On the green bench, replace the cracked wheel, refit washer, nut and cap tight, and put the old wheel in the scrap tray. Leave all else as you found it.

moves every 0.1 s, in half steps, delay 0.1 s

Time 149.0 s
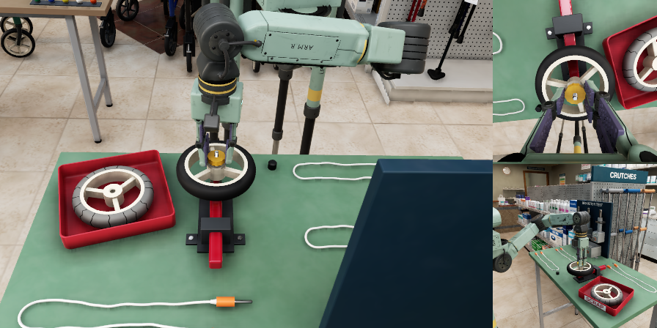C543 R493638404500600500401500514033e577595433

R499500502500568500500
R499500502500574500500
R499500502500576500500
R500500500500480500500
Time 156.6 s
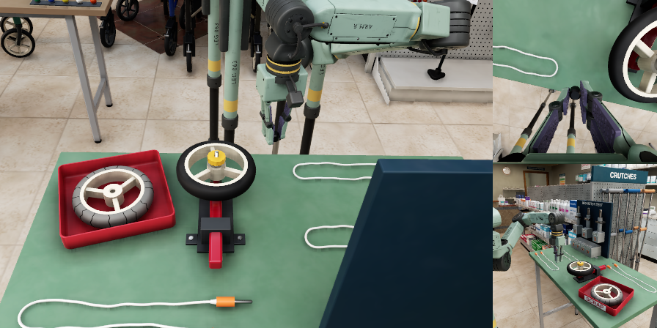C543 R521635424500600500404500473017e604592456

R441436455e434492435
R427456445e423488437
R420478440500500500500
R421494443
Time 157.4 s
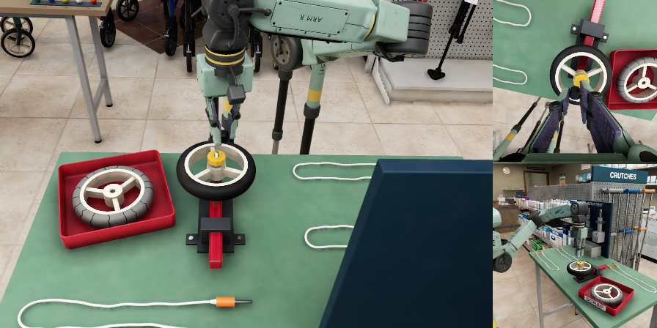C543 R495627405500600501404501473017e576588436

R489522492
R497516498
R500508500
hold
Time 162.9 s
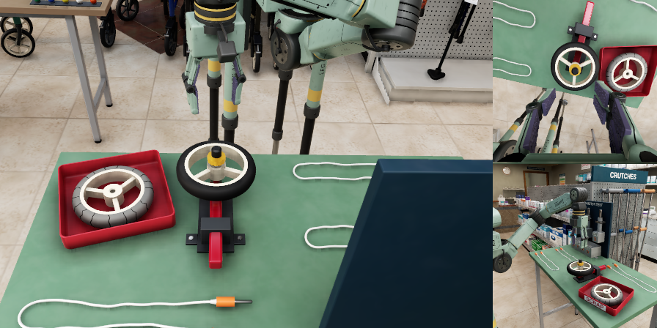C543 R492609409500600500404500473065e570583437

hold
hold
hold
hold
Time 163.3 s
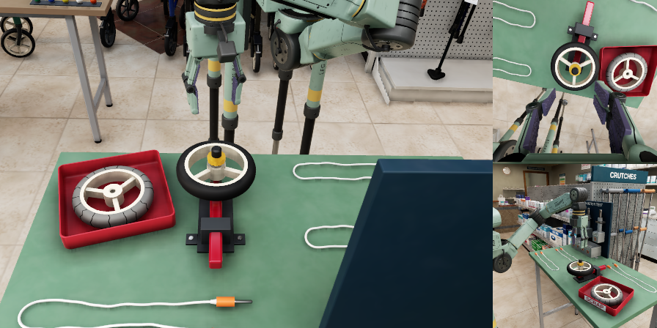C543 R492609409500600500404500473065e570583437

done
